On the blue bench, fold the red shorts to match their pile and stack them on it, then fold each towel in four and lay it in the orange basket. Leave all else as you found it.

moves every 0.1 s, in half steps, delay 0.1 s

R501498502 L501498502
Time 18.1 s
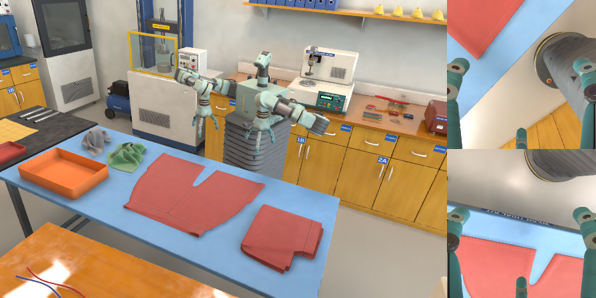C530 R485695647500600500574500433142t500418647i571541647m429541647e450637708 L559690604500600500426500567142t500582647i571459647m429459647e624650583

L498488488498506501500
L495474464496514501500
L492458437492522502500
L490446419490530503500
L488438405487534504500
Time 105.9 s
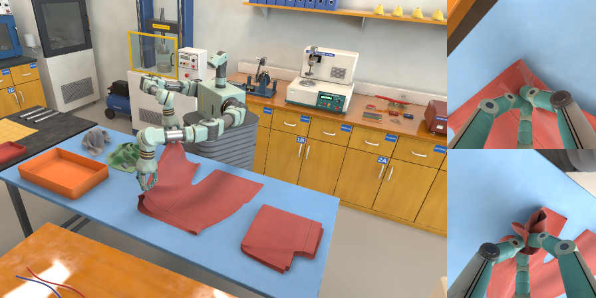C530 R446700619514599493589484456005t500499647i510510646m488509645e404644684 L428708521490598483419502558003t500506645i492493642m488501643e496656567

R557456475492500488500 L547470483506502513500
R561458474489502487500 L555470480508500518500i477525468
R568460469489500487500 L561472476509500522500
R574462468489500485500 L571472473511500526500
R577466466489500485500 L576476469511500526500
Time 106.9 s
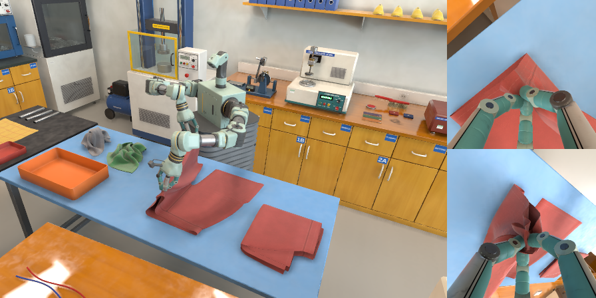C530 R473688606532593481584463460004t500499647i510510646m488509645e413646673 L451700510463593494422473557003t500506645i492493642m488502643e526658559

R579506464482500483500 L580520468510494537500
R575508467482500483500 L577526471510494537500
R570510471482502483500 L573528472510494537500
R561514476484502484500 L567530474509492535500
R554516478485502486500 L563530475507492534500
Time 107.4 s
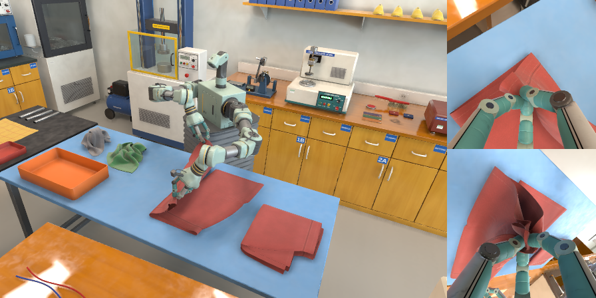C530 R488689598542586470578449464004t500499647i510510646m488509645e418653667 L465704504443582498429452552003t500506645i492493642m488502643e545667559

R546520479487500487500 L560534476506490532500i479525470m535510472
R540522481488500489500 L556536479506490532500
R536526482491500490500 L551536481508490531500
R533528485491500490500 L548536484507490529500t500476481i484523475m535506474
R531528486491500492500 L544536486507490527500t500485488i488522479m524497485
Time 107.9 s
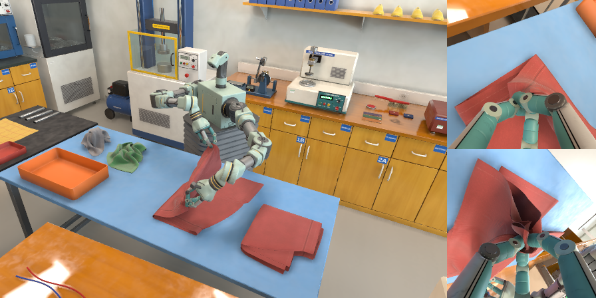C530 R497693593549579463573440468004t500499647i510510646m488509644e421662664 L476711499426568498439435545011t500493638i482495635m496515634e556673561

R527526487491502492500 L540534487506490525500
R524522490491502492500 L534532489505490522500t500485488i487524479m526498483
R523520493491500492500 L529530493504492518500t500485489i487526478m531500478
L522520495502494512500
R508506499 Lt500516510i524504512m497480509
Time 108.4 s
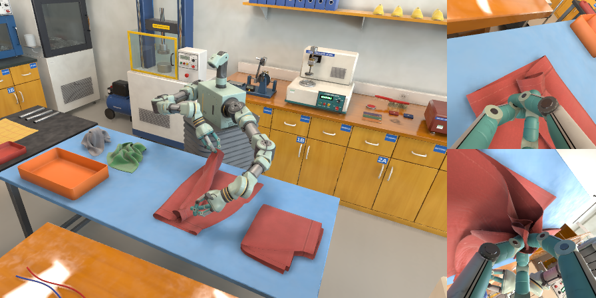C530 R503698590552574459570435471004t500499647i510510646m488509644e423669663 L483718495416555495448424538017t500488637i479494635m495515638e561678563

Lt500517509
hold
hold
hold
Li511504504m505492500
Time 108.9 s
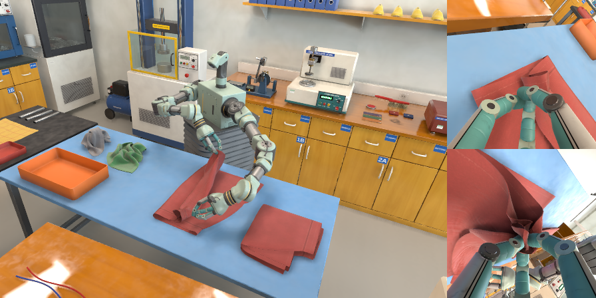C530 R504699589554573458569433472004t500499647i510510646m488509644e423671663 L485720495415552495450422537001t500503646i493493643m487504647e562679563

hold
Lt500497498i502506499m507499497
Lt500494497i498506497m508501496
L497492505499502496500t500495497i498505497
L496484508497502490500t500499498i501503499m505500498
L492474509494504483500t500505499i507499500m501497499
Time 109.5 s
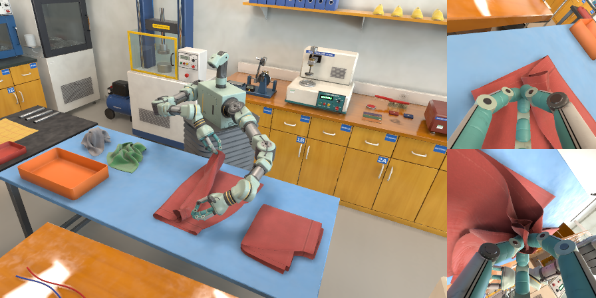C530 R504699589554573458569433472004t500499647i510510646m488509644e423671663 L485720495415552495449422537000t500506647i502494646m490498647e562679563

L489468510493506477500t500506500i508498501m499497500
L485464511491508473500t500507500i509498501m497496500
L480464515491508471500t500505500
L478464516490508470500t500506500i506498500m495497500
L474466517489508468500m497497500
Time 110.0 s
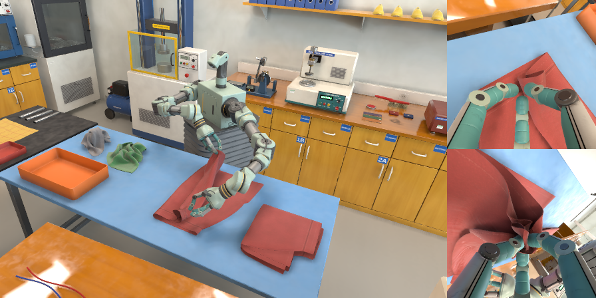C530 R504699589553573458569433472004t500499647i510510646m488509644e423671663 L482715496423564495441431542011t500514647i511492647m488494647e560675562

L472470518491510465500t500505500i506498500m496496500
L468474519490510463500i504499500m497497500
L466478519490510463500t500505500i505498500m495497500
L464482520490508463500
L461486523492504463500t500506500i506497500m494497500
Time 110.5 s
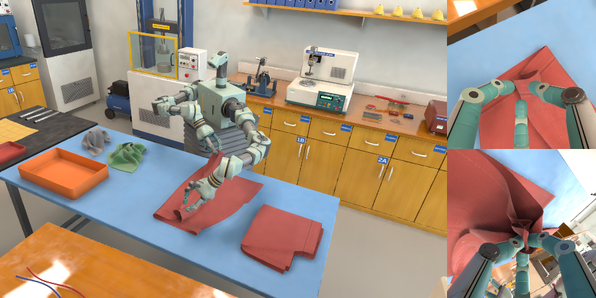C530 R504699589553573458569433472004t500499647i510510646m488509644e423671663 L477711499439579495430449550024t500520647i517490647m483490646e553670560

L459492524495498464500
L457494524497494465500t500506500i506497500m494497500
L456498525500490466500
L454500526500488466500t500506500i505497500m495497500
L454502526500488468500
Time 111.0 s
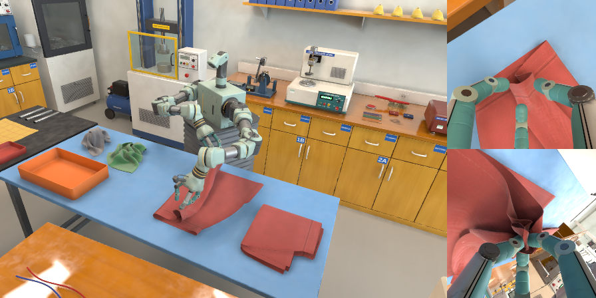C530 R504699589554573458569433472004t500499647i510510646m488509644e423671663 L470710502460591492420469551040t500528647i525486647m475486647e542666558

L454504526501490470500t500505500i504497500m496497500
L456506525501490472500i503498500m497498500
L465506522501492477500
L478502516
hold
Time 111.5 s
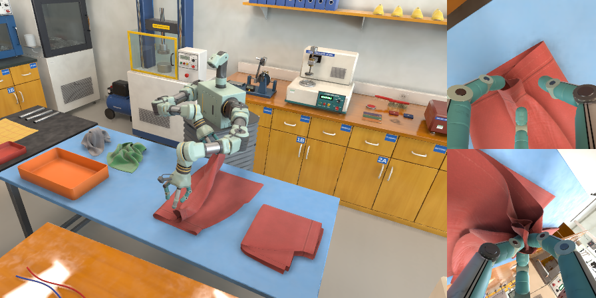C530 R504699589554573458569433472004t500499647i510510646m488509644e423671663 L462712506479597491412485545052t500534647i529483647m470483647e527662558

hold
L501496504
hold
hold
hold
hold
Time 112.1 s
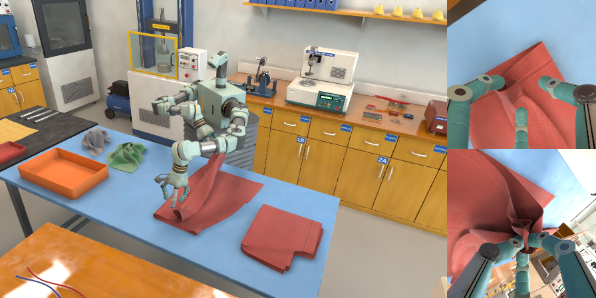C530 R504699589553573458569433472004t500499647i510510646m488509644e423671663 L460712507482598491411488544053t500535647i530483647m470483647e525662559

L499498503
hold
hold
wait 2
L506504504499500496500
L509510503498500494500
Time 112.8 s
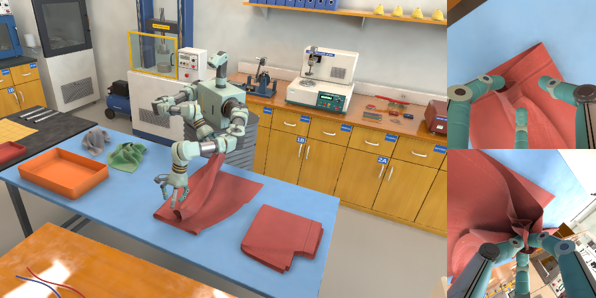C530 R504699589554573458569433472004t500499647i510510646m488509644e423671663 L460712507482598491411488544053t500535647i530483647m470483647e524662559

L511520503497500490500
L513524502496500489500
L514530504496500487500
L514532504496500487500
L514534504496500489500
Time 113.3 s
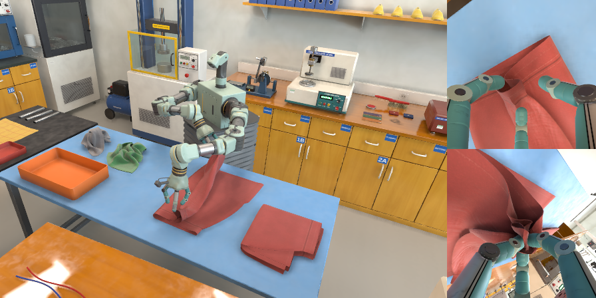C530 R504699589553573458569433472004t500499647i510510646m488509644e423671663 L462717507489599489410495544053t500535647i530483647m470483647e524663559

L512534504497500490500
L510536505
L510536505
L508532504
L506528504
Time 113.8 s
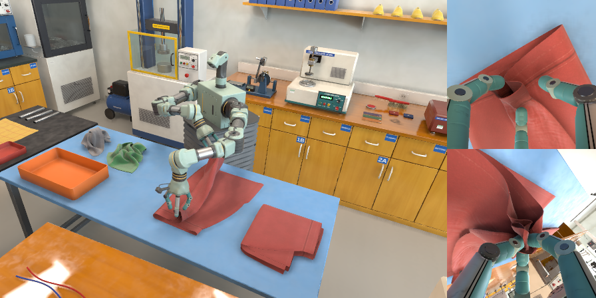C530 R504699589553573458569433472004t500499647i510510646m488509644e423671663 L465725507494599487410500544053t500535647i530483647m470483647e524666559

L504518505
hold
L501502504
hold
hold
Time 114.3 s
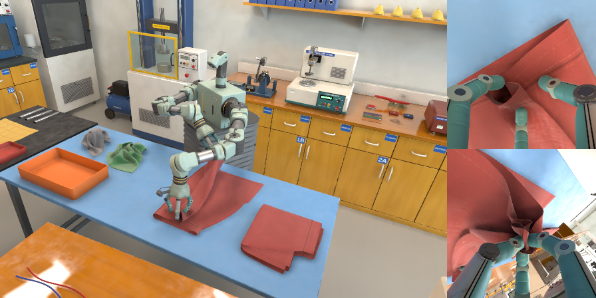C530 R504699589554573458569433472004t500499647i510510646m488509644e423671663 L465728507494599487410500544053t500535647i530483647m470483647e525668558

L501496504
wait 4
Lt500495500i495503500m504503500
hold
Lt500495500m504502500
Lt500495500i495503500m504502500
Lt500495500i495503500m504502500
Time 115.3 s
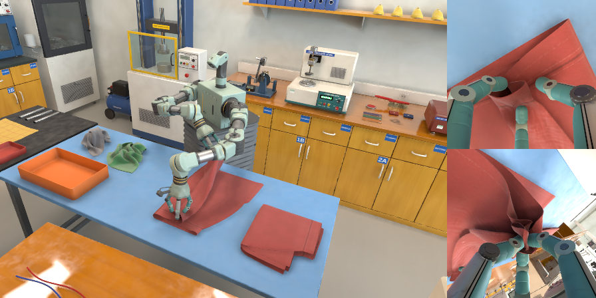C530 R504699589553573458569433472004t500499647i510510646m488509644e423671663 L465728507494599487410500544044t500530647i526485647m473485647e525668558

Lt500495500i495503500m504502500
Lt500495500i495503500m505502500
Lt500495500i495503500m505502500
Lt500495500i495503500m505503500
Lt500495500i495503500m505503500
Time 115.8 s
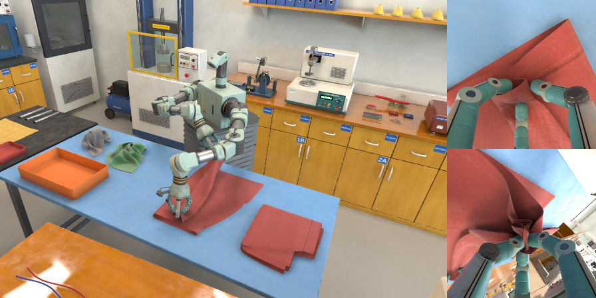C530 R504699589553573458569433472004t500499647i510510646m488509644e423671663 L465728507494599487410500544030t500522647i519489647m479488647e525668558

Lt500495500i495503500m505503500
Lt500495500i495503500m505503500
Lt500495500i494503499m506503499
Lt500495500i494503499m506503499
Lt500495500i495503500m505503500
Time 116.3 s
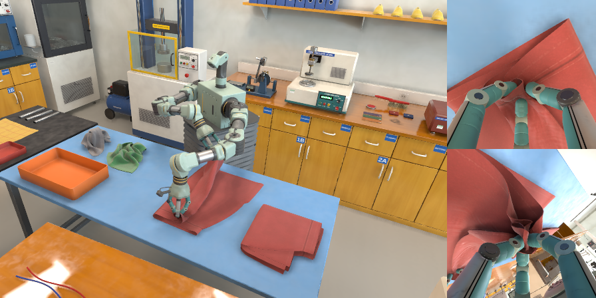C530 R504699589553573458569433472004t500499647i510510646m488509644e423671663 L465728507494599487410500544014t500515647i512493647m485491647e525668558

Lt500495500i496503500m505503500
Lt500494500i495503500m505503500
Lt500494499i494503499m506504499
Lt500492499i494504499m506504499
Lt500497498i497502498m507505498
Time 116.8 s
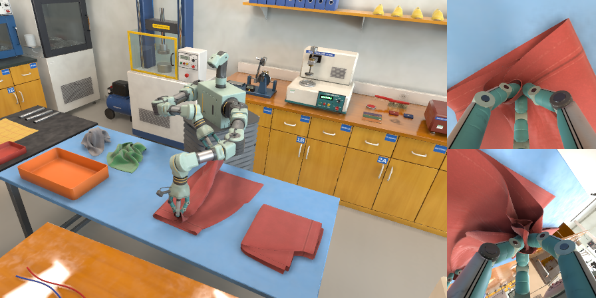C530 R504699589553573458569433472004t500499647i510510646m488509644e423671663 L465728507494599487410500544005t500510648i508495648m490494648e525668558

Lt500495497i495503497m505503497
Lt500482490i479513486m521513486
Lt500470481i466520471m533520471
Lt500463473i459524457m540524458
hold
hold
Li460524458
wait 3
R501498504 L503490501501500502500
R503500501 L504482501499500504500
R503502501 L506474498501500508500
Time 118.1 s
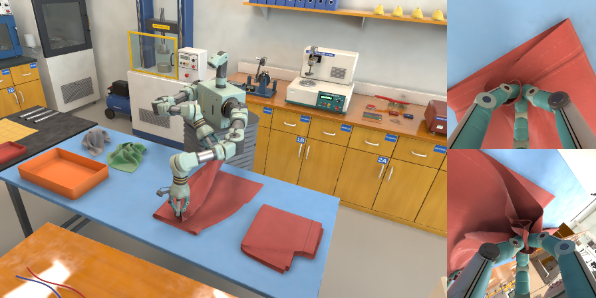C530 R504699589553573458569433472004t500499647i510510646m488509644e423671663 L465728507494599488410500544001t500507647i506495648m492495648e525668558

R503504501497500499500 L508472498499500509500
R503504501 L509470495499500511500
R503504501 L510472492499498511500
R502504499497500499500 L513472489499498511500
R504504499 L515474489499498511500
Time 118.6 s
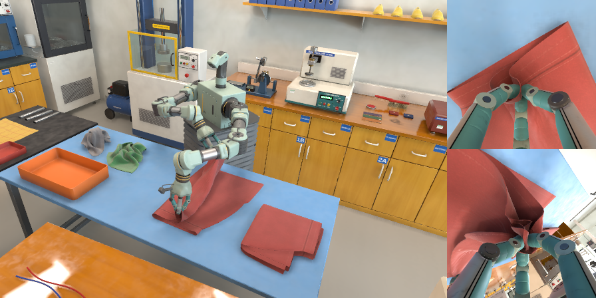C530 R504701589554573457569433473004t500499647i510510646m488509644e423672663 L466724506488599488410495544001t500507647i506495648m492495648e528667558

R504504499497500499500 L519476487499500511500
R504504499 L521480487500500513500
R502504499497502499500 L526484483500498519500
R502506499 L529488480499496528500
R502506499497502499500 L536490476499496534500
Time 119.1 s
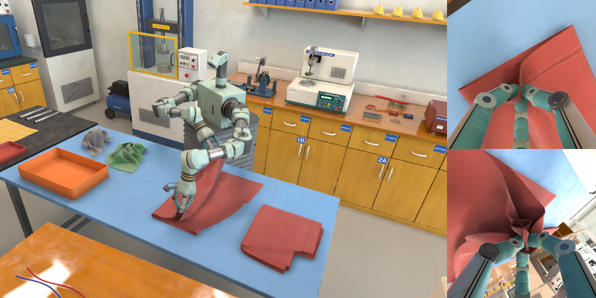C530 R505702588554572456568432473004t500499647i510510646m488509644e424673662 L469720503480597487411488544001t500507647i506495648m492495648e533666558

R504506499497500499500 L539492472499496536500
R504506499497500499500 L544492469499496536500
R504506499497500499500 L546494468499494536500
R502506499 L546494468497494537500
R502506499497500499500 L545496471497494537500
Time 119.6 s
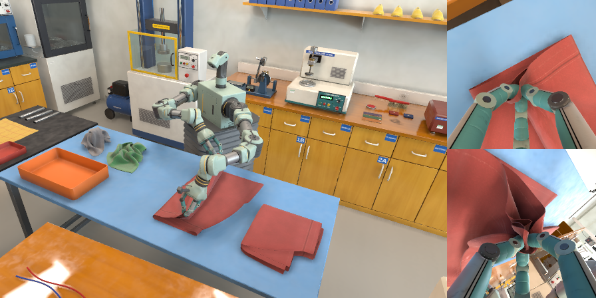C530 R505704587555571455568431474004t500499647i510510646m488509644e424675662 L476719497459590486415468541000t500507647i506495648m492495648e546670559

R504506499497500499500 L542498474499494534500
R504506499 L538500475500492532500
R504506499497500499500 L533504479501492529500
R503504501 L531508479500492527500
R503504501497500499500 L528512482500492525500
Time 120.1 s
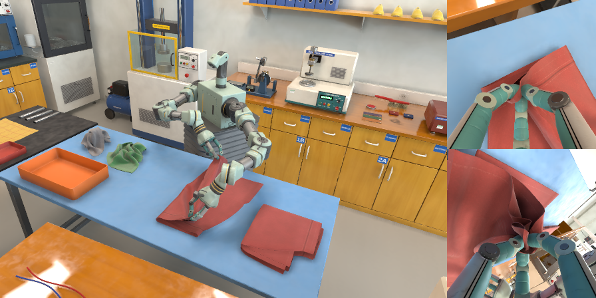C530 R506705586555570454567430475004t500499647i510510646m488509644e424677662 L483719491441579484422450538000t500507647i506495648m492495648e556673561

R503504501 L528514482500492525500
R503504501 L525516486499492523500
R503502501497500499500 L523516486499492523500
R503502501 L522516489499494521500
R503502501 L520514489500494519500
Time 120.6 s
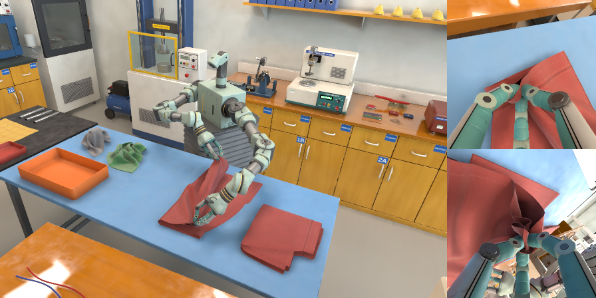C530 R506707586555569453567430475004t500499647i510510646m488509644e424679662 L488722487430568481430437534000t500507647i506496648m492495647e560677562

L515510493
hold
L503500501499498503500
hold
hold
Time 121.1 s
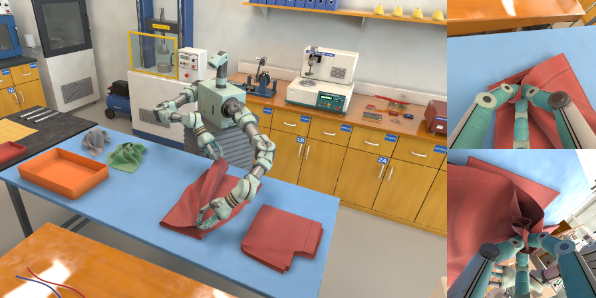C530 R506707585556568453566429476004t500499647i510510646m488508644e425680662 L490725485425562479435431532000t500507647i506496648m492495647e562679563

L499496503
hold
L499496504
hold
hold
hold
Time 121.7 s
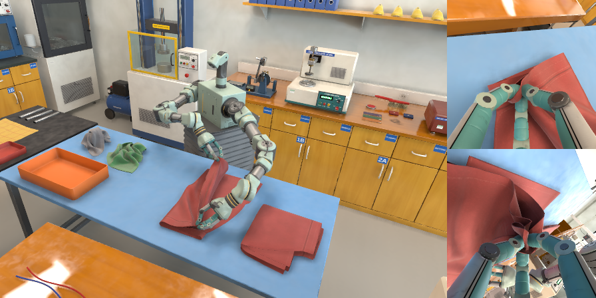C530 R506707585556568453566429476004t500499647i510510646m488508644e425680662 L491725486425562479435431532000t500507647i506496648m492495647e562679563

hold
Lt500467475i461523460m539523461
L498496501t500476484i471518475m529517476
Lt500492494i490507492m511507492
Lt500502499i502500499m500500499
Lt500502499i503499499m500499499
R502496506 Lt500501499i502499499
Lt500503499i503498499m499498499
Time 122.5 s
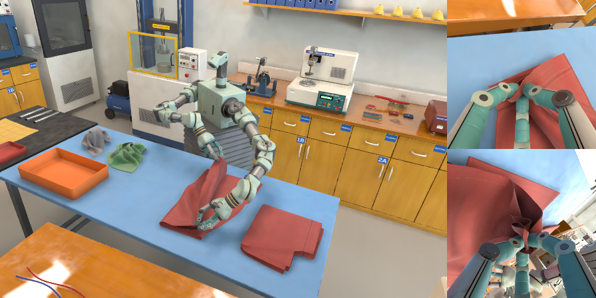C530 R506707585556568453566429476004t500499647i510510646m488509644e425680662 L491725485425562479434431532006t500511647i509495647m489495647e562679563

Li503498499m500498499
L499494503t500505499i505497499m498496499
Li503498500m498497499
L501492502t500505500i504498500m495496499
L503492501t500503501
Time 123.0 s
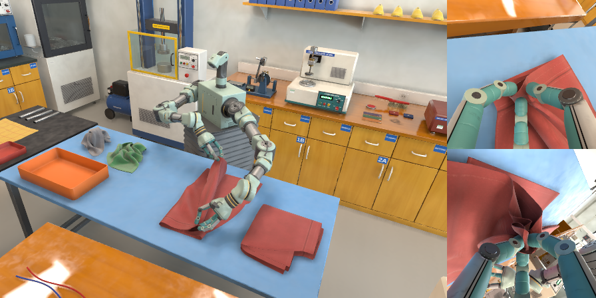C530 R506707585556568453566429476004t500499647i510510646m488509644e425680662 L490724485425562479435432532016t500516646i514492646m487492646e561679563

L504490501t500504501i504498501m494496500
L506490498m497499501
L508490498t500505500i505497500m497499501
L509488495
L511486494t500505500i505497500m496498500
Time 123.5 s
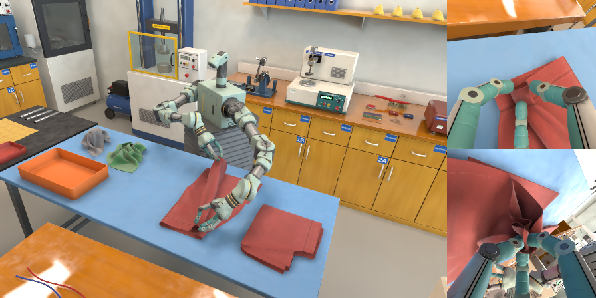C530 R506707585556568453566429476004t500499647i510510646m488509644e425680662 L491723484425562479434432532028t500522647i519489647m480489646e561679563

L515482493
L516480493t500505500i505497500m495497500
L519476494499502496500t500504500
L522468495498502492500t500505500i504497500m496498500
L524460496496502489500t500504500i504498500m496498500
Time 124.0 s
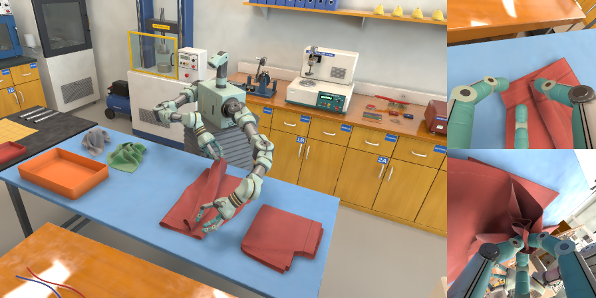C530 R506707585556568453566429476004t500499647i510510646m488509644e425680662 L494720482425563479434432532041t500529647i525486646m475486647e559678562

L527450500497502484500t500505500i505497500m495497500
L530442501497504484500t500505500m496497500
L527438506497502484500t500505500i504497500m496497500
L524438509499498484500t500505500i504497500m496498500
L518438515503490482500t500505500i505497500m495498500
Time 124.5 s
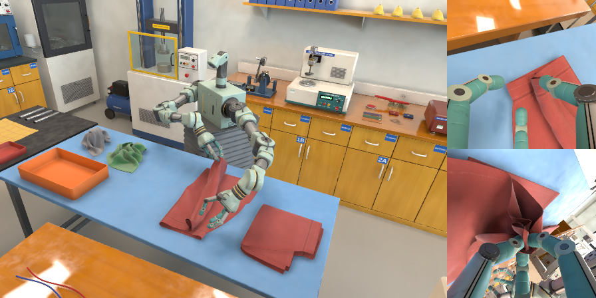C530 R506707585556568453566429476004t500499647i510510646m488509644e424680663 L499712481431569479429439535056t500536647i531482647m469482647e559673562

L511438526511480482500t500505500i505498500m495498500
L505438534519470481500t500504500i504498500m495497500
L504438543524462482500t500504500i504498500m496497500
L502438550525460481500t500505500i505497500m496497500
L499438555524458482500t500505500i505497500m496497500
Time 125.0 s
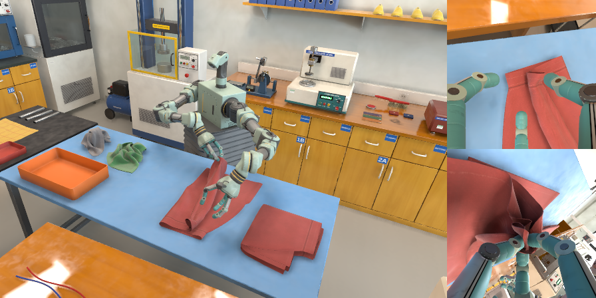C530 R506707585556568453566429476004t500499647i510510646m488509644e424680663 L501701486444579476417446517070t500543647i537479647m463478647e563667563

L498440558524458482500t500505500i504497500m496498500
L498442559523458480500t500505500i504497500m495498500
L498442559525458481500t500505500i504497500m495498500
L498444558524458482500t500505500i504498500m495497500
L497448554524458482500t500505500i505498500m496497500
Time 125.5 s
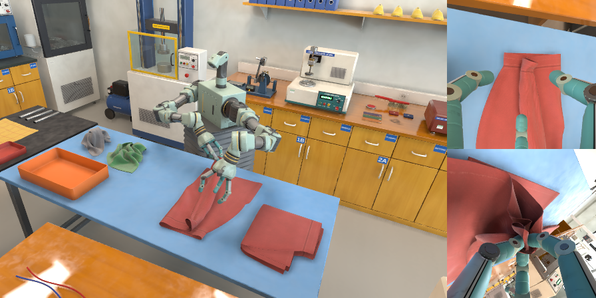C530 R506707585556568453566429476004t500499647i510510646m488509644e425680663 L502690496461589476411457485084t500551647i543475647m456475647e564663563

L496450552522458484500t500504500i504498500m496497500
L495452548522456484500t500505500i505497500m496497500
L495454548521454487500
L492456547519454487500t500504500i504497500m496498500
L492458547519456487500t500503500
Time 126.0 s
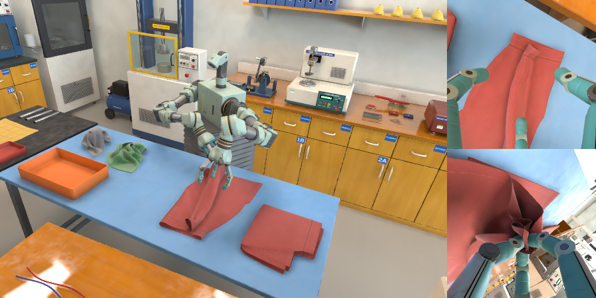C530 R506707585556568453566429476004t500499647i510510646m488509644e425680662 L501682505477595481416471454098t500557647i549471647m451471647e559658562

L492460545519456487500t500504500i504498500m496498500e466456499
L493462542519458487500e466452500
L492464540517458488500t500504500i504498500m496498500e469448502
L492466540517460488500e470452504
L492468539515462489500t500504500i503498500m496498500e470452506
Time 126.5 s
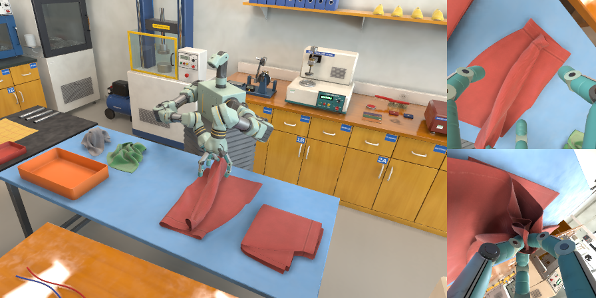C530 R506707585556568453566429476004t500499647i510510646m488509644e425680662 L500675513489599488432484429109t500563647i554469647m446469647e553650562

L493470538515464489500e470454506
L493472536514466491500t500503500i503498500m497498500e472458505
L492472534514468491500e473458507
L493476530512472492500e475462508
L497482522508480493500
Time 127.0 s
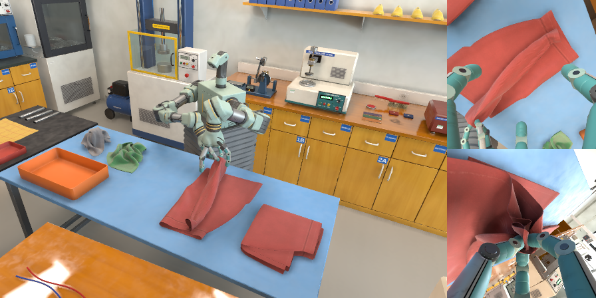C530 R506707585556568453566429476004t500499647i510510646m488509644e425680662 L499670520498600497450496414117t500567647i558466647m442467647e549642563

hold
hold
L501496504
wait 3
R497496505
R494498506500502500500 B499502501
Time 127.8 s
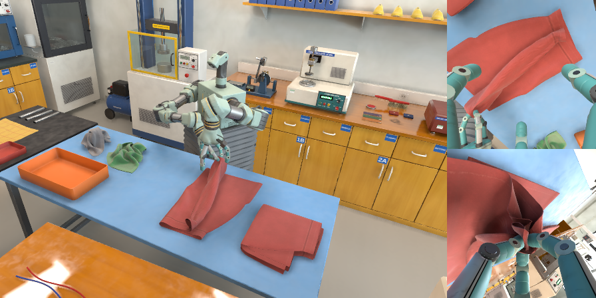C530 R506707585556568453566429476004t500499647i510510646m488509644e425680662 L498669522500600500456500410118t500567647i558466647m442467647e547638564

R490498508 B498503502
R488498508 B498504503
R484498509500502500500 B498505504
R477496512 B497507505
R471496514499504498500 B496508506
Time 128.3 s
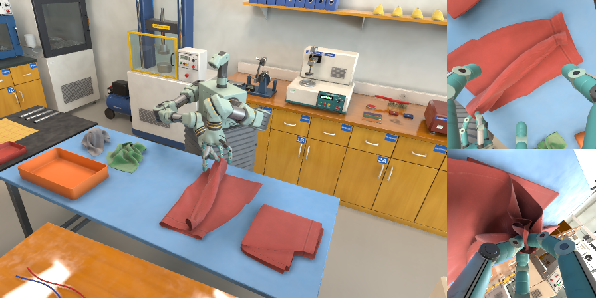C530 R507707585556569453566429476004t500499647i510510646m488509644e425680662 L501669521500600500456500410118t500567647i558466647m442467647e550638564

R470496516 B495508506
R466496518500504500500 B495509507
R460496519 B495510507
R456496521500504500500 B495511508
R454498519500504500500 B494512509
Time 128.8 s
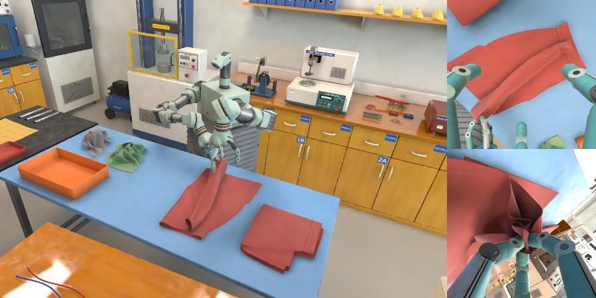C530 R507707585556568453566429476004t500499647i510510646m488509644e425680661 L509669519500600499458500409118t500567647i558466647m442467647e557638562

R451498522500506500500 B493513510
R449498525 B493513510
R445496526498506501500 B493514510
R441496526 B492514511
R439498526500506500500 B492515512
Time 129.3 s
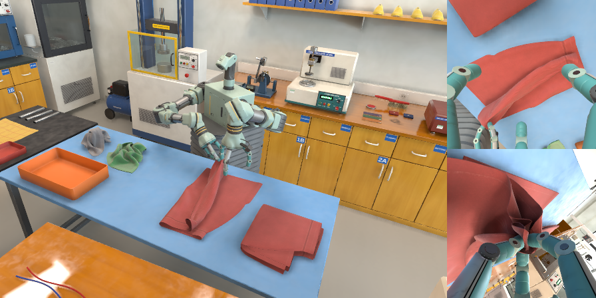C530 R507707585556568453566429476004t500499647i510510646m488509644e425681661 L522669515500600500461500408118t500567647i558466647m442467647e568638560

R439498526500506500500 B492515512
R438498529500506500500 B492516512
R433498528500506500500 B491516512
R434496530500506500500 B491517512
R432496531500506500500 B491517512
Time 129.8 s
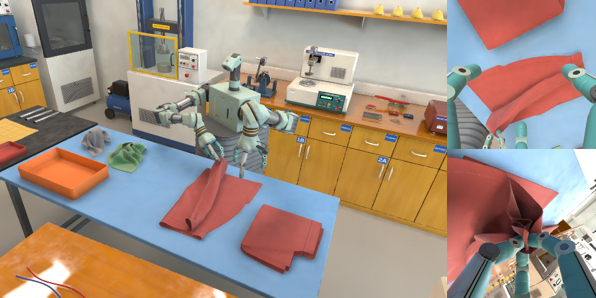C530 R507707585556568453566429476004t500499647i510510646m488509644e425682661 L537669512500600500465500406118t500567647i558466647m442467647e581638559

R434496530500506500500 B491517513
R432498529500506500500 B491516513
R434498530500506500500 B492516513
R433498528500506500500e460500551 B492516512
R433498528500506500500e462498550 B492516512
